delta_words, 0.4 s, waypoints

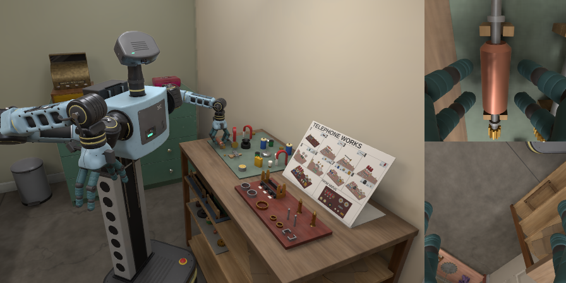R -292 423 634, 0 100 1, 37 -1 93, 112, tips 19 -66 131, 19 66 131, -19 66 131, -19 -66 131. L 37 691 1545, 0 100 0, 94 0 34, 40, tips 19 28 131, 19 -28 131, -19 -28 131, -19 28 131. Base. Camera 735, 0 41 91, 100 1 0

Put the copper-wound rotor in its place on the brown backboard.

R right 0t500500500i500500500m500500500r500500500 L down 5 tipaway 0 close 6t500494500i500506500m500506500r500494500 B500500500
